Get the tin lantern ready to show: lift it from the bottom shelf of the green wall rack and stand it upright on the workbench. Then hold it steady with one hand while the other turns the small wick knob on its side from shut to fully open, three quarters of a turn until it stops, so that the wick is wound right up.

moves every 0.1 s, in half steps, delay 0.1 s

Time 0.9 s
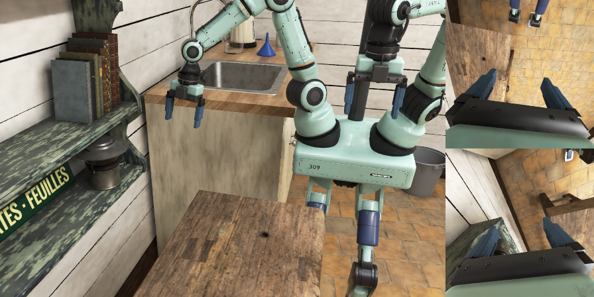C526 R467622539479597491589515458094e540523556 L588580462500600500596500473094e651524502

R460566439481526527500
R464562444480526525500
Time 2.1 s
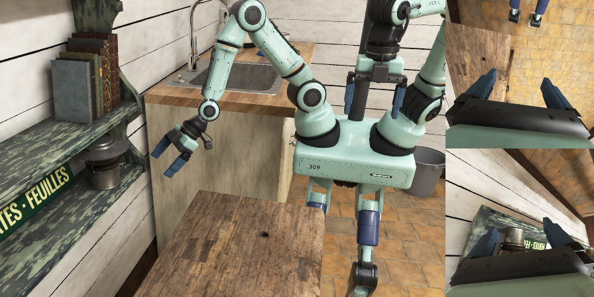C526 R452645516433571478549520415094e520536549 L588580462500600500596500473094e651524502

R480508489474522521500
R479504491472522522500
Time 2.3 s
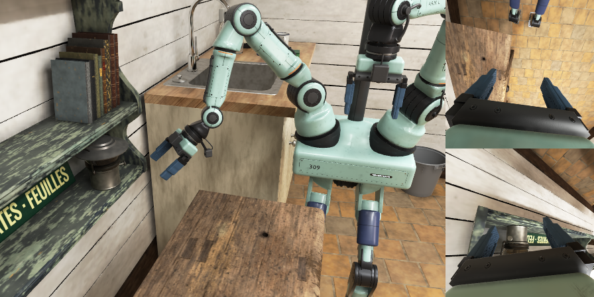C526 R450646515425562478539515409094e515540548 L588580462500600500596500473094e651524502

R472500494473522524500
R467496494473520524500
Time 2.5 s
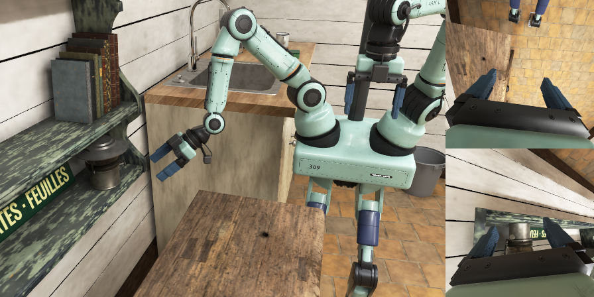C526 R449646514421557478533510406094e513542548 L588580462500600500596500473094e651524502

R466494497478516520500
R471494499483512516500
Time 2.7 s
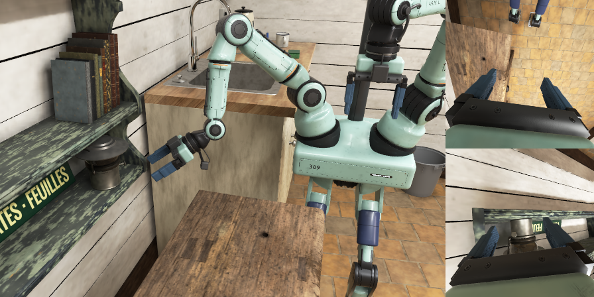C526 R445646514415549479527505404094e510546547 L588580462500600500596500473094e651524502

R481494501489508511500
hold
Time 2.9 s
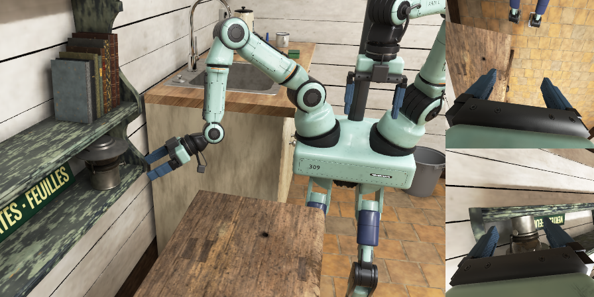C526 R443645514412543480522500403094e507549546 L588580462500600500596500473094e651524502

hold
hold
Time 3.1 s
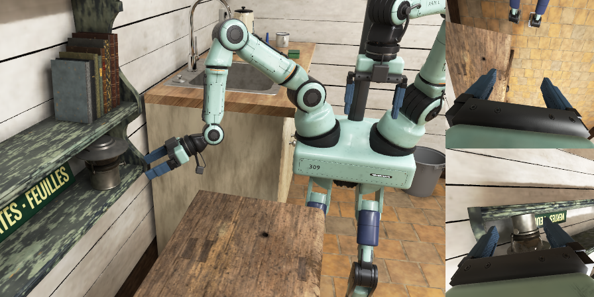C526 R442645514411542480522500402094e507549546 L588580462500600500596500473094e651524502

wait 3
R487502495499500503500
R474502489499502507500
R452504483498502512500
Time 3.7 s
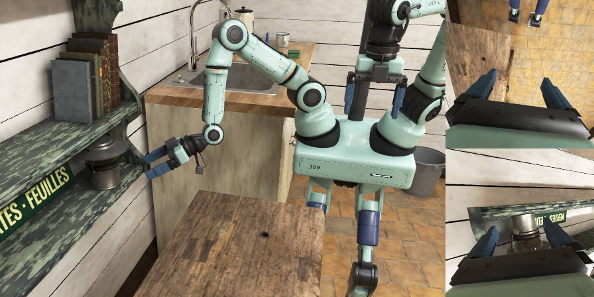C526 R441645514411541480522500402094e506551546 L588580462500600500596500473094e651524502

R437502478497502514500
R427502476497502514500
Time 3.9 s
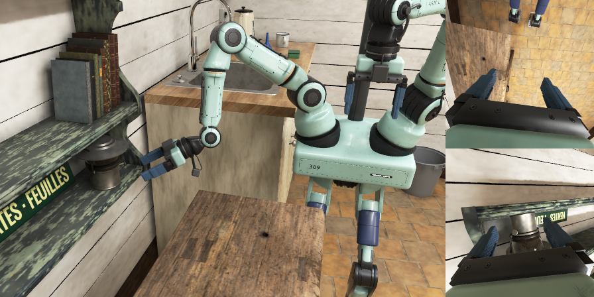C526 R438645512410539481521500402094e505552545 L588580462500600500596500473094e651524502

R427502476497502514500
R431502481498502512500
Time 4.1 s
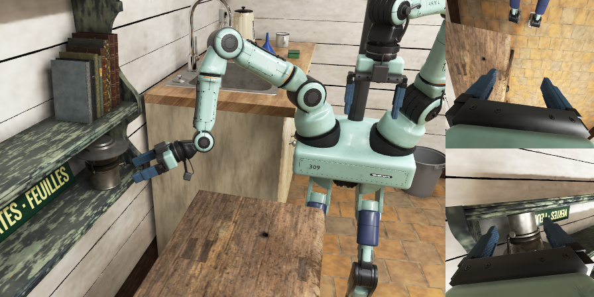C526 R430646510408533481520500402094e502558544 L588580462500600500596500473094e651524502

R435500484499502507500
R441498488498500505500e486530502
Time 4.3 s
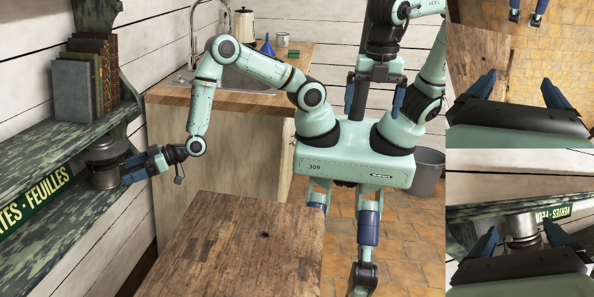C526 R423646508406530481520500402094e500562543 L588580462500600500596500473094e651524502

R446498490500500504500e486528503
R451500492500500504500
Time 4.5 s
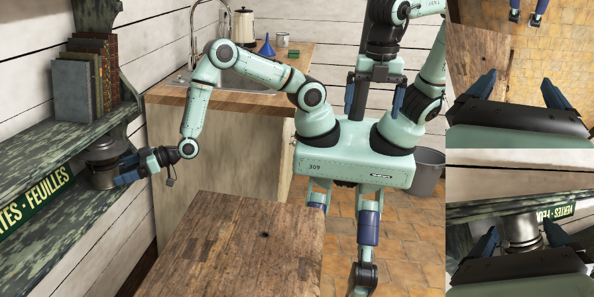C526 R419646507406529481519500402094e499563543 L588580462500600500596500473094e651524502

R455498490
R467500494499500503500
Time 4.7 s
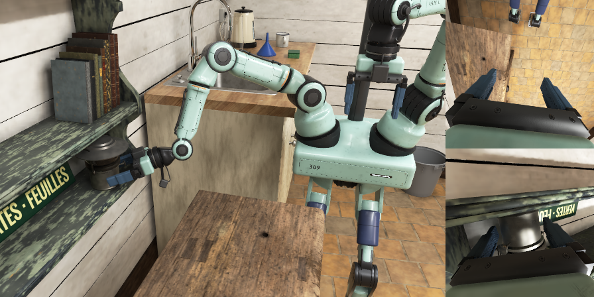C526 R413646506406527481519500402094e498567543 L588580462500600500596500473094e651524502

R479500496
R490502497
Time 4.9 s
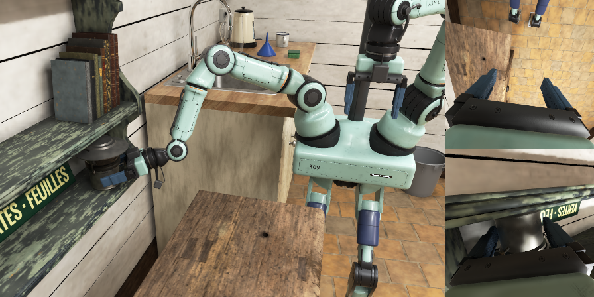C526 R411646505405526481519500402094e497567543 L588580462500600500596500473094e651524502

hold
hold
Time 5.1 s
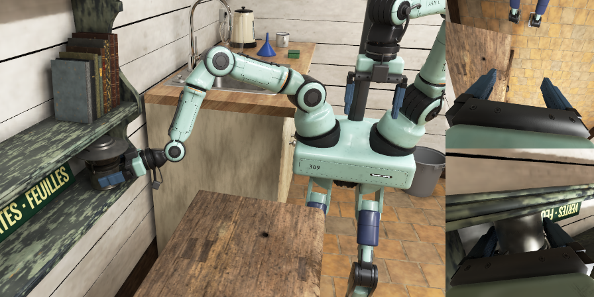C526 R409646505405526481519500402094e497568543 L588580462500600500596500473094e651524502

R500498500500500500460
R500498500500500500460
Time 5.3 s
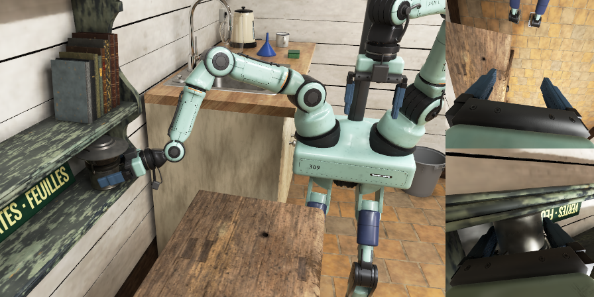C526 R409646505405526481519500402094e497568543 L588580462500600500596500473094e651524502

R500500500500500500460
R500500500500500500490
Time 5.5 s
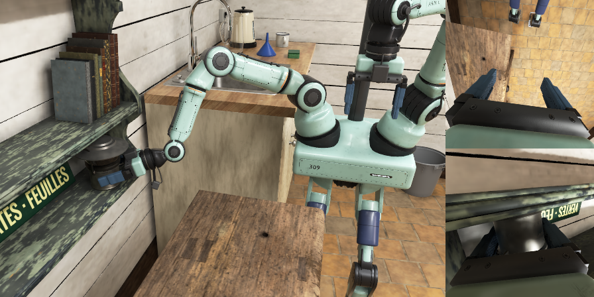C526 R409646505405526481519500402086e497568543 L588580462500600500596500473094e651524502

R500500500500500500490
R500500500500500500490
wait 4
R500492500
R500484500
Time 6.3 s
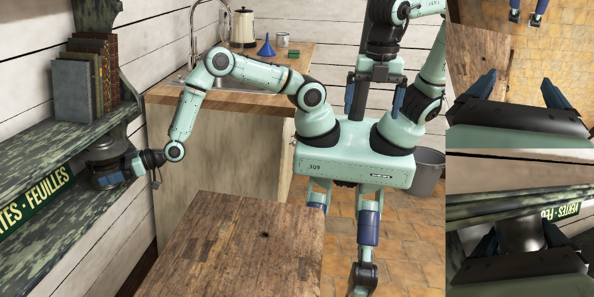C526 R409646505405526481519500402086e497568543 L588580462500600500596500473094e651524502

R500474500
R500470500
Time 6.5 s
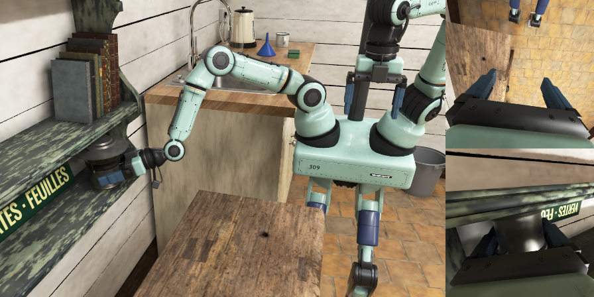C526 R409645505405526481519500402086e497568543 L588580462500600500596500473094e651524502

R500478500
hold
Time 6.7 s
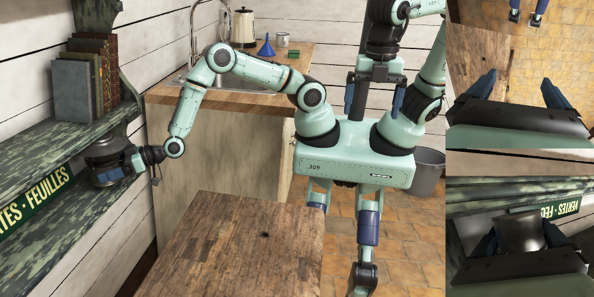C526 R409642505405526481519500402087e498565543 L588580462500600500596500473094e651524502

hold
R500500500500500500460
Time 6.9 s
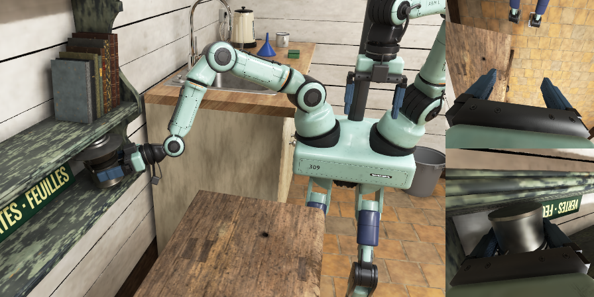C526 R409641505405526481519500402088e498565543 L588580462500600500596500473094e651524502

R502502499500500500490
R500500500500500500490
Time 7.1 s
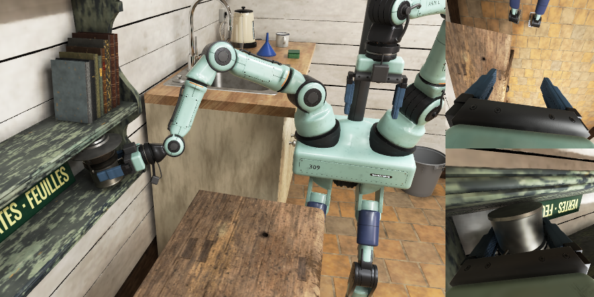C526 R409641505405526481519500402089e499565543 L588580462500600500596500473094e651524502

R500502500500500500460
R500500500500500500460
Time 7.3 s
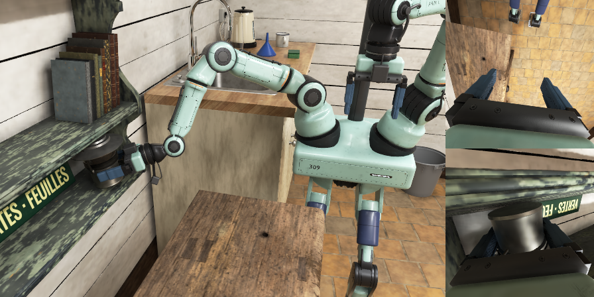C526 R409641505405526481519500402090e499565543 L588580462500600500596500473094e651524502

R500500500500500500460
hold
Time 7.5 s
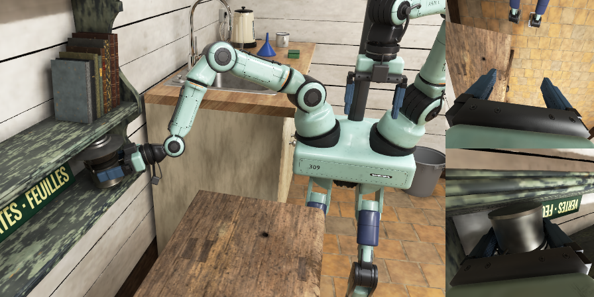C526 R409642505405526481519500402090e498565543 L588580462500600500596500473094e651524502

hold
R500496500500500500490
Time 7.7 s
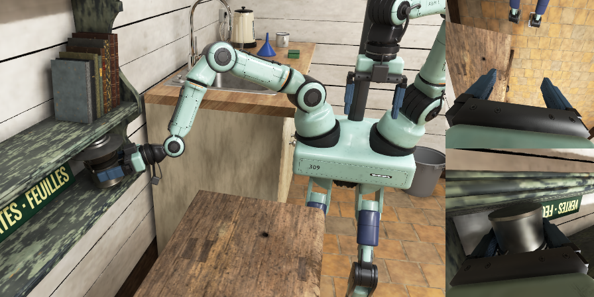C526 R409642505405526481519500402086e498565543 L588580462500600500596500473094e651524502

R500502500500500500508
R500510500
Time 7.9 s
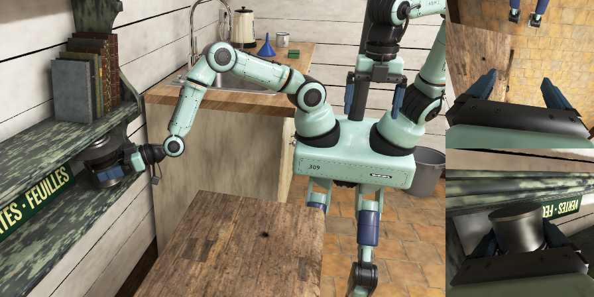C526 R409641505405526481519500402094e498565543 L588580462500600500596500473094e651524502

R500518500
R500518500
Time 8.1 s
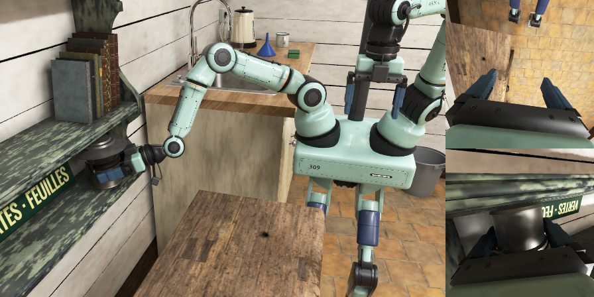C526 R409643505405526481519500402094e498566543 L588580462500600500596500473094e651524502

R500514500
R502514499
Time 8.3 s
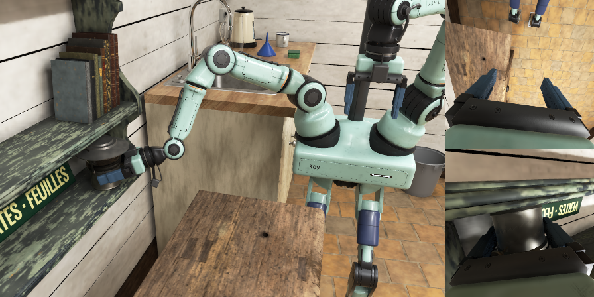C526 R409645505405526481519500402094e498567542 L588580462500600500596500473094e651524502

R500510500
hold
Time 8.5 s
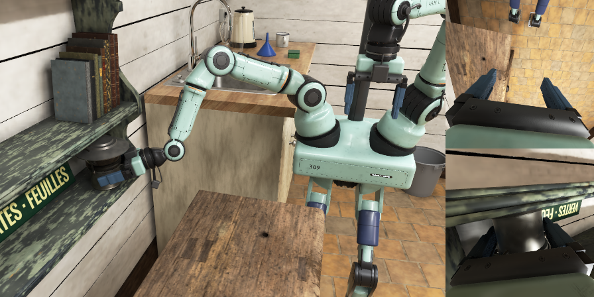C526 R409646505405526481519500402094e497568542 L588580462500600500596500473094e651524502

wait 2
R502500499
hold
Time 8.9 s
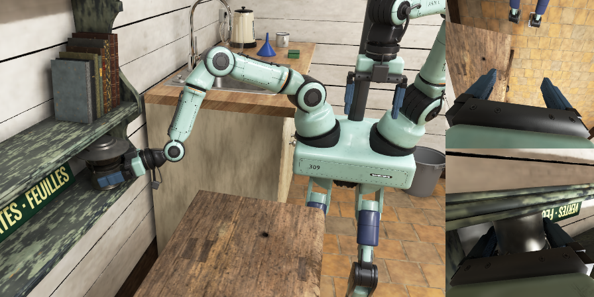C526 R409646505405526481519500402094e497568542 L588580462500600500596500473094e651524502

R504500500
hold
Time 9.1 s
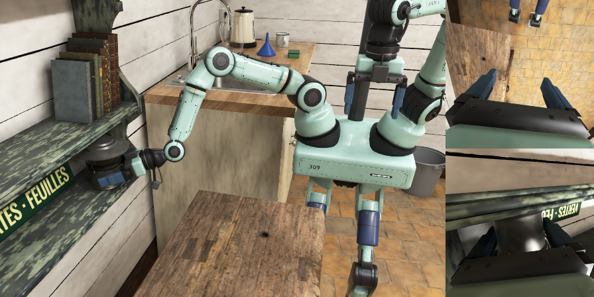C526 R409646505405526481519500402094e497568542 L588580462500600500596500473094e651524502

R503500501500500500460
R500500500501500502460
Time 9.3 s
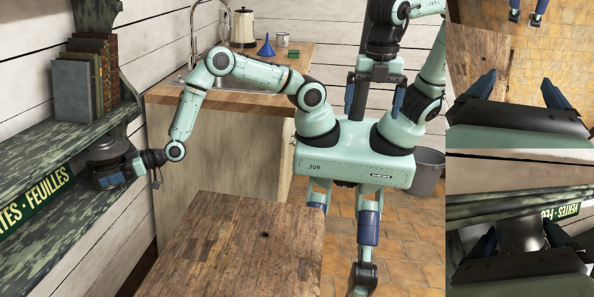C526 R410646505405526481519500402094e497568542 L588580462500600500596500473094e651524502

R500500500501500502460
R500500500500500500490
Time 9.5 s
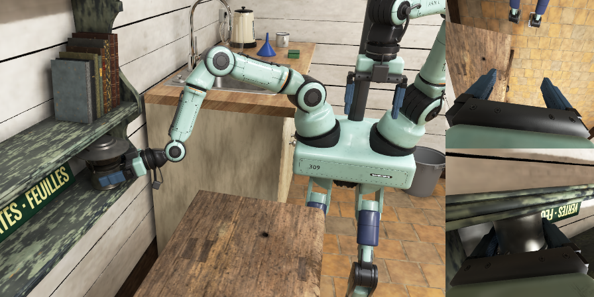C526 R410646505405526481519500402086e497568542 L588580462500600500596500473094e651524502

R500500500500500500490
R500500500500500500490
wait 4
R500492500
R500482500
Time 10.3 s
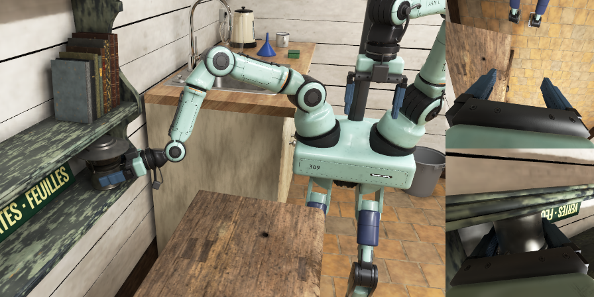C526 R410646505405526481519500402086e497568542 L588580462500600500596500473094e651524502

R500474500
R500472500
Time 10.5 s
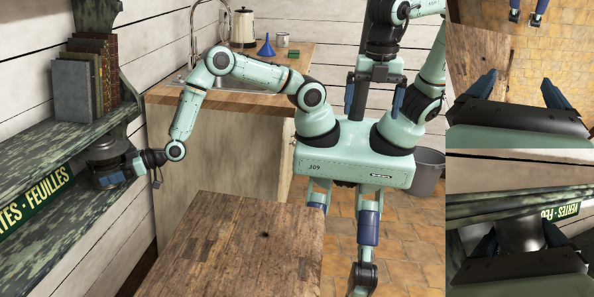C526 R410645505405527481519500402086e498567542 L588580462500600500596500473094e651524502

R500480500
R500488500
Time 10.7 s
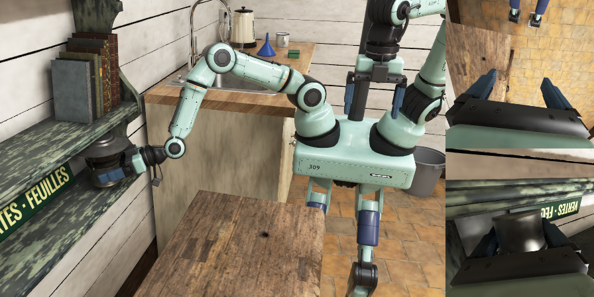C526 R410643505405527481519500402086e498565543 L588580462500600500596500473094e651524502

hold
hold
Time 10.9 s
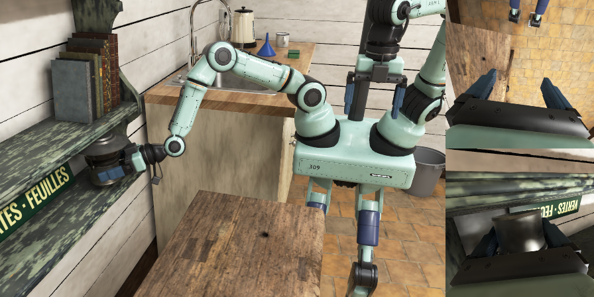C526 R410642505405527481519500402086e499564543 L588580462500600500596500473094e651524502

R509496496499498503500 L494508502503496503500
R521496493499494503500 L485518506509490505500
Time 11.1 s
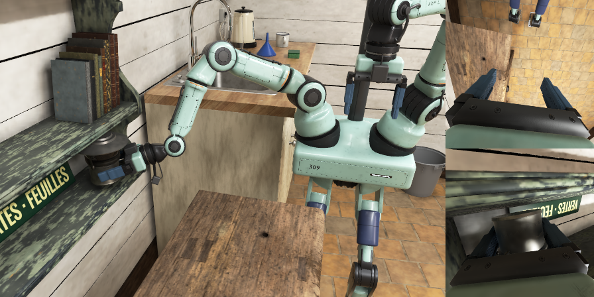C526 R410642505405526481519500402086e499564543 L588580462500600500596500474094e651524502

R540498486501486502500 L471536510518484508500
R555498482500480500500 L460548512523478510500
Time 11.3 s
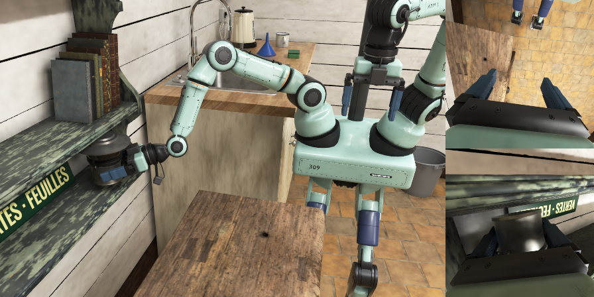C526 R413642504406526478523500403086e499563543 L585583463497600505598504479094e650524501

R570498476500476500500 L451556513527474513500
R579498472500474500500 L450556514528472515500
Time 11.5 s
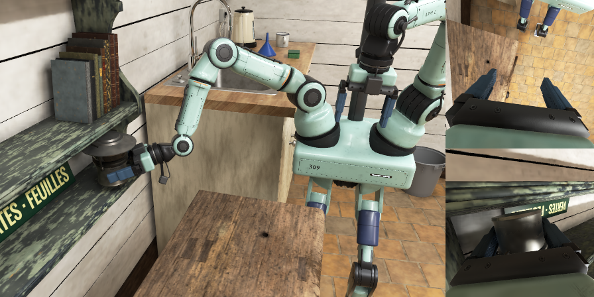C526 R419642502408526471530500405086e500561544 L581588464493599513599509487094e647526498

R587496471500472500500e508478514 L450556514528472515500
R591498469500470500500e509480516 L450556514529472514500
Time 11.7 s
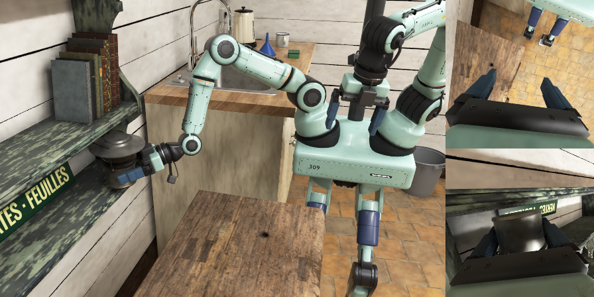C526 R425642500410526465536500407086e501560544 L577592465488597519599513495094e646527497

R597498469498468501500 L450556514530472516500
R603500466498464501500 L450556514530472516500
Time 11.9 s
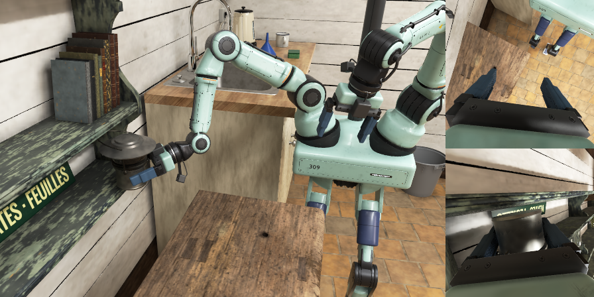C526 R434641497414526456545501411086e501558546 L572597466482595527598517505094e644528494

R606496467500460500500 L450554514528472515500
R608496468500458500500 L448556515528472515500
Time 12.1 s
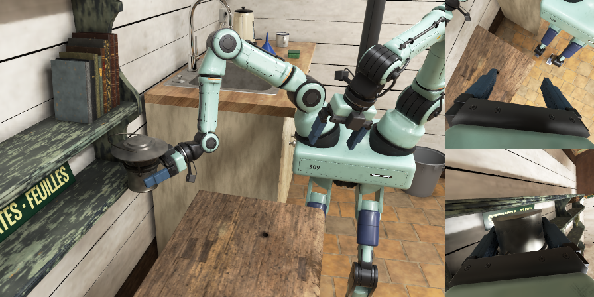C526 R446641493421526444558500419086e503555547 L567604468473590535596522518094e641532490

R606496469500456500500 L447554513528474515500
R603496473500456500500 L446554511528472515500
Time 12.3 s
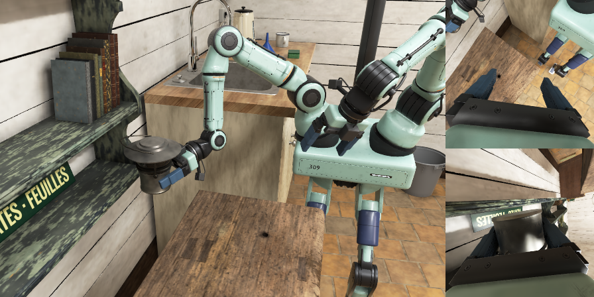C526 R453641491427526436566500425086e503554547 L563608469468586539594523526094e640533488

R599496477500454500500 L448554511528472515500
R595498478500454500500 L449554512528472515500
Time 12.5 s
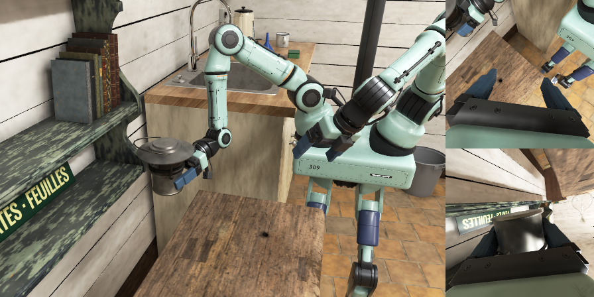C526 R462641489437526427576501435086e504553548 L558613470460581544590525536094e638536485

R594496481500454500500 L448552511528472516500
R594496481499456498500 L448554511530472516500
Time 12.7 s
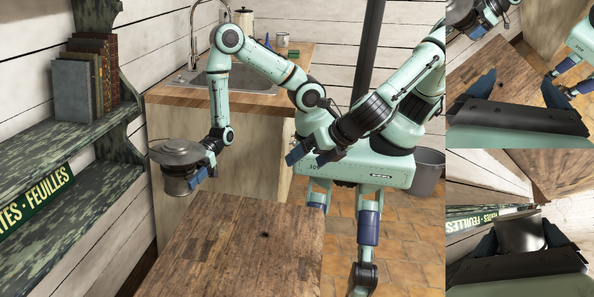C526 R471641487448526418585501447086e504552549 L553618471453575547585525546094e637539482

R594496481499456498500 L449552508529472514500
R592498482500456500500 L449552508528472515500
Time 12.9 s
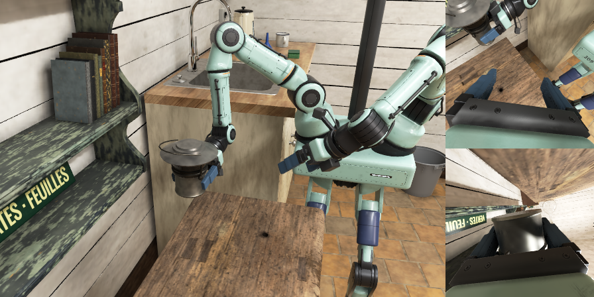C526 R480640485460526412591500459086e505551550 L548623472445568549579524556094e635543478

R591502484498456501500e495504509 L447552509528472515500
R587508486498458501500 L447554509528472515500
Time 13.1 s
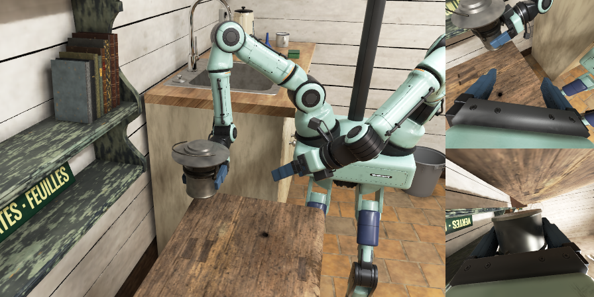C526 R490640483476526406597501476086e505551550 L542629473436559549571521567094e633551473

R565528490500468500500 L449552508529472514500
R541546494500480500500 L449552508529472514500
